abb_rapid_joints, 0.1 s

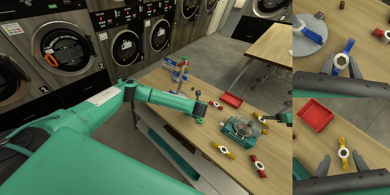R joints 41 52 -32 71 -108 64 -24, 728 -511 83, 49 23 -84, 42 -91 -1, 57. L joints 68 6 -96 83 -153 75 89, 659 -89 39, 65 -2 -76, -2 -100 1, 36. Torso joints 661. Base. Camera 129 28 650, 61 26 -75, 39 -92 0
T_ROB_R: MoveAbsJ [41.3,52.0,-32.0,70.9,-108.0,64.0,-24.2], vmax, fine, tool0;
T_ROB_R: g_MoveTo 57.5;
T_ROB_L: MoveAbsJ [68.1,5.9,-95.7,83.3,-152.6,75.1,88.7], vmax, fine, tool0;
T_ROB_L: g_MoveTo 36.4;
Set_torso [661.4];
Set_base [0.0,0.0,0.0];

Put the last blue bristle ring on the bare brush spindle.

T_ROB_R: MoveAbsJ [41.2,52.0,-32.0,70.9,-108.1,63.9,-24.2], vmax, fine, tool0;
T_ROB_L: MoveAbsJ [72.4,9.6,-94.2,89.5,-148.1,74.3,83.0], vmax, fine, tool0;
T_ROB_L: g_MoveTo 26.9;
Set_torso [663.5];
